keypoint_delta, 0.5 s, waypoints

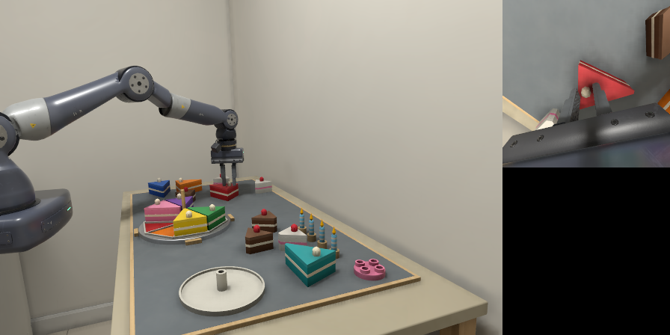R -93 281 1215, 0 100 0, -100 0 8, 25. Base. Camera 348, -1 19 98, 100 5 0

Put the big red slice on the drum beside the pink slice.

R500499500496499500505499500 B500500500
